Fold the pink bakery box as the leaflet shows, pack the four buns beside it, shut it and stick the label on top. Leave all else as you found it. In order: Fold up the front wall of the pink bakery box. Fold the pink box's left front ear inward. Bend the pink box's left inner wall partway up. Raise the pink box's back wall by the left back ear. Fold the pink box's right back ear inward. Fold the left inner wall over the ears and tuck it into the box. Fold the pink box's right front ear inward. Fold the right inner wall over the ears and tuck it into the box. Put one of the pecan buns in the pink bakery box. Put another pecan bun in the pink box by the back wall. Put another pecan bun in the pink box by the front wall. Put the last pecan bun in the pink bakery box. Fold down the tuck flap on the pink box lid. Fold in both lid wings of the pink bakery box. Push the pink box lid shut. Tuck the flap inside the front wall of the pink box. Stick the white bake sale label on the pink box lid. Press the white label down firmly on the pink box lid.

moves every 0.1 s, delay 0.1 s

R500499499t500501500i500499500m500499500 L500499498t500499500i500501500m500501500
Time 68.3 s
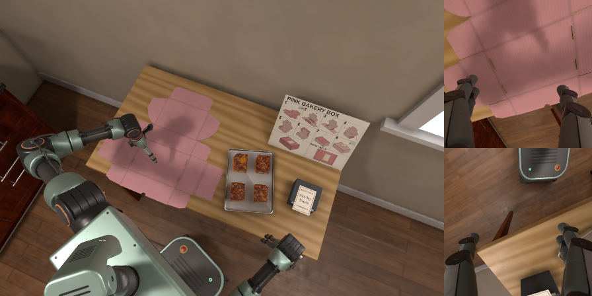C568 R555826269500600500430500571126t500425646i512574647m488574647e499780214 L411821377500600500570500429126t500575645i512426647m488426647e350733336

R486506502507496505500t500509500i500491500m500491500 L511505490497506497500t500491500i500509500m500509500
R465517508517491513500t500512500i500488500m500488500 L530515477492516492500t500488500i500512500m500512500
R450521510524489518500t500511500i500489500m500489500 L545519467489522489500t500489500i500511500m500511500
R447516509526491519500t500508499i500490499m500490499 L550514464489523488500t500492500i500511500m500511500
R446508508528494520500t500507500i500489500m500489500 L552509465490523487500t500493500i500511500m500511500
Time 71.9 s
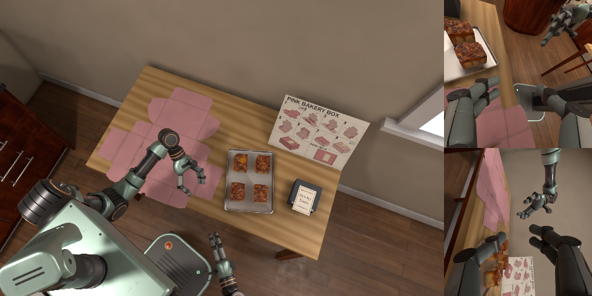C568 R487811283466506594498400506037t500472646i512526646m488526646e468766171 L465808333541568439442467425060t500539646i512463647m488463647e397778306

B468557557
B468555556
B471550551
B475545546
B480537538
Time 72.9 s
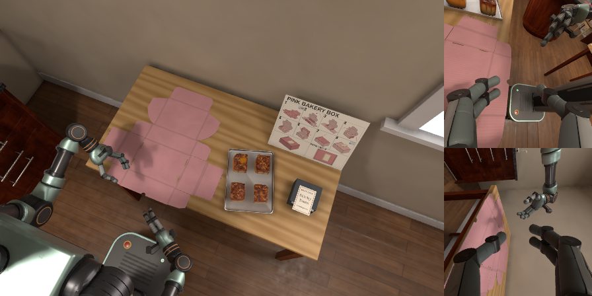C568 R427811303442507581496400505037t500472646i512526646m488526646e439766192 L393808345556568452465467412060t500539646i512463647m488463647e331778300

hold
hold
hold
hold
hold
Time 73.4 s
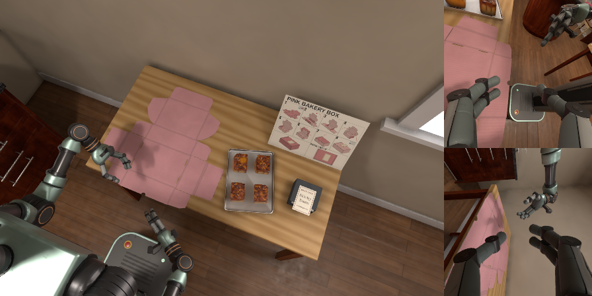C568 R428811303442507581496400505037t500472646i512526646m488526646e439766192 L394808345556568452465467412060t500539646i512463647m488463647e332778300

hold
R500501499 L500500499
R499506499e500507500 L499506499e500507500
R499513499e500515500 L499514499e500515500
R499519499e500520500 L499519499e500521500
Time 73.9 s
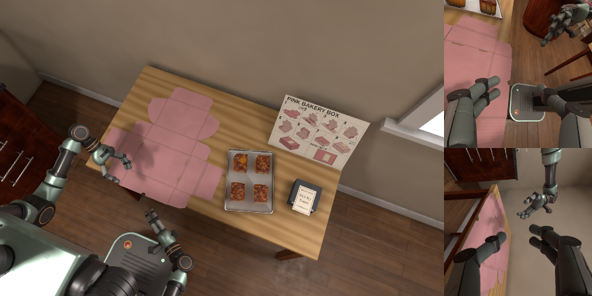C568 R428813303442506581496400505037t500472646i512526646m488526646e439767192 L394810345556568452465467412060t500539646i512463647m488463647e332779300

R499518499e500520499 L500518499e500520500
R500514499e500516499 L500514499e500516500
hold
hold
R499499499
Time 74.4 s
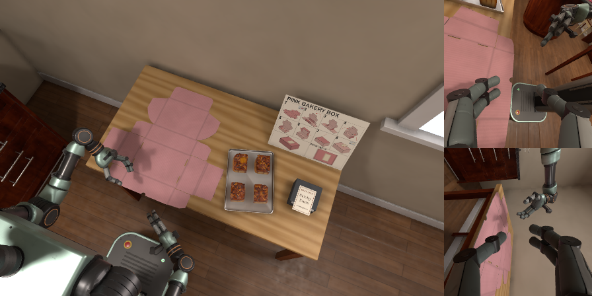C568 R428820303442506581497400505037t500472646i512526646m488526646e439775191 L394817345556568452465467412060t500539646i512463647m488463647e332787300

hold
hold
R500520502 L505520514
R500540504 L510536526
R499547510 L507527521
R499546515499500499500 L502509508
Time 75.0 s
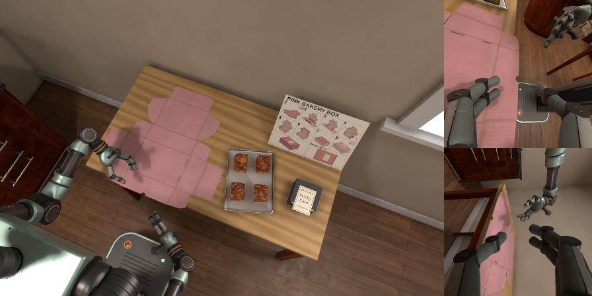C568 R428829303442506581497400505037t500472646i512526646m488526646e437779197 L396825350556567452465467413060t500539646i512463647m488463647e334785305

R499546517
R499543515
R499526509
R499509503499500500500
hold
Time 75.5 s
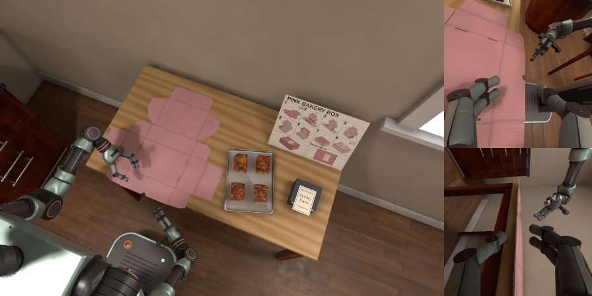C568 R428850312442506581496400505037t500472646i512526646m488526646e437787217 L397828353556568452465467412060t500539646i512463647m488463647e334785307

L499499499
L499501499
L499513501
L499525502
L499531501
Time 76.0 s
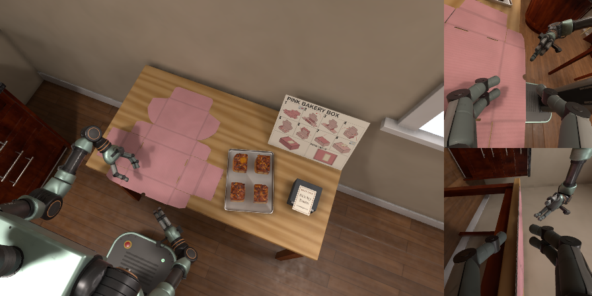C568 R428851312442507581496400506037t500472646i512526646m488526646e437787218 L397830353556568452465467412060t500539646i512463647m488463647e334784307

L500530501501500500500
L500523500
L499514499
L498506496
L496504492
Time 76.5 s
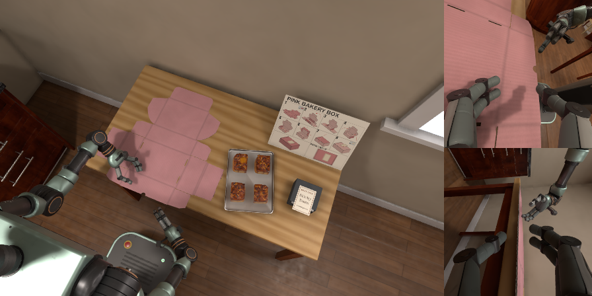C568 R428851312442507581496400506037t500472646i512526646m488526646e437787218 L397843354556568452465468412059t500539646i512463647m488464646e335783310

L495503490
L494504488
L492504483m500500501
L490503477
L489503473
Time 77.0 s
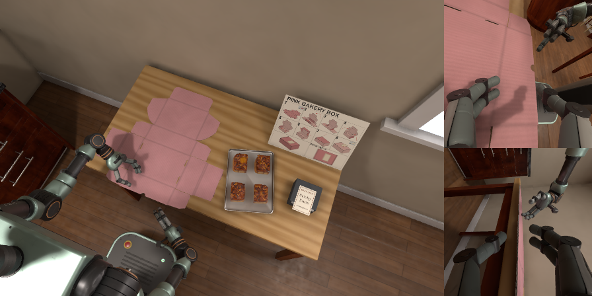C568 R428851312442507581496400506037t500472646i512526646m488526646e437787218 L395843350557568454465470412060t500539646i512463647m488461646e333785305

L489504474m500503501
L492504482
Lm500505501
Lm500506501
L498504496
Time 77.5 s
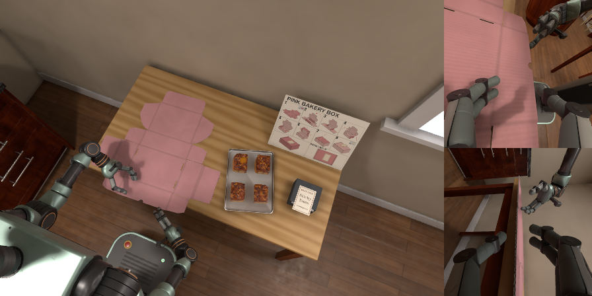C568 R428851311442507581496400506037t500472646i512526646m488526646e437787218 L392843342557568454465470411061t500539646i512463647m488460647e330788297

R499499501t500505500i500496500m500496500 L498501495m500505501
R494500509i500495500m500495500 L498489495
R489502519500499500500t500505500 L497477499497498502500m500504500
R486502524500498500500t500505500i500495500m500495500 L495476518494488504500m500500499
R487502523t500505500i500495500m500495500 L491485535489478508500m500498499
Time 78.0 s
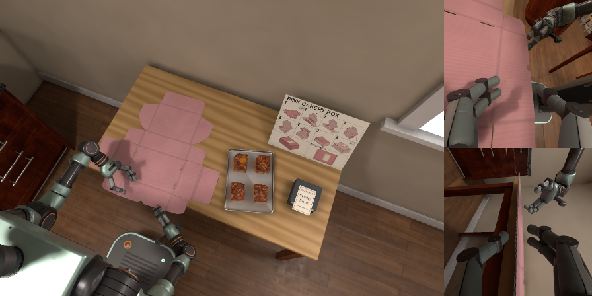C568 R426851316442507581496400506029t500477646i512522646m488522646e436788221 L392839342556568454466468412058t500539646i512463647m488465648e329788296

R491501514t500505500 L489490544487474508500
R496500505t500505500i500495500m500495500 L489490546486472508500m500498500
Rt500505500i500495500m500495500 L489490544486472507500
R500499498t500505500 L490490543486472506500
Rt500505500i500495500m500495500 L489491543485473505500
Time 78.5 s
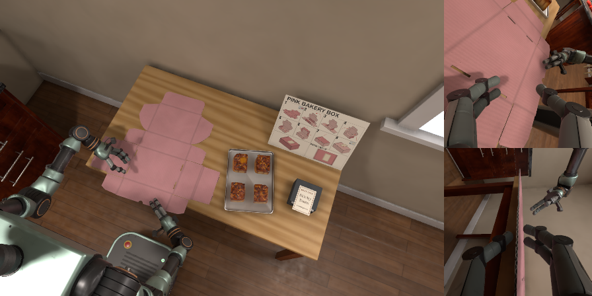C568 R422852322441507580496400506015t500484646i512516646m488516646e434789227 L387832364565567466513445417059t500539646i512463647m488463647e322785309

Rt500505500i500495500m500495500 L488491546484472505500
Rt500505500i500495500m500495500 L485493547484472504500
Rt500505500i500495500m500495500 L481497546485474502500
Rt500505500i500495500m500495500 L470509537489482501500
Rt500505498i500496499m500496499 L464518527494491501500
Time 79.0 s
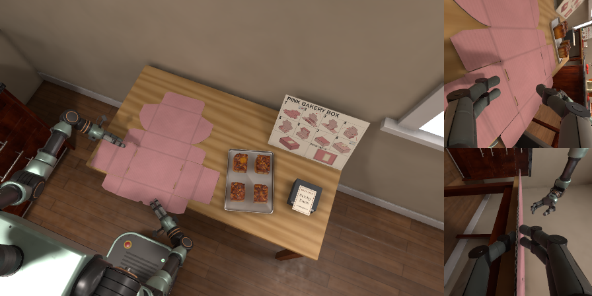C568 R422852322441507580496400506002t500491646i512510647m488510647e434789227 L379829389574565481551428453059t500539646i512463647m488463647e318777324

R500498499t500515491i500489494m500488494 L474514514498496501500
R499496498t500525484i500481489m500481489 L491504504
R492496488500501500500t500527482i500479488m500479488
R485498478500502500500
R480499474501503500500
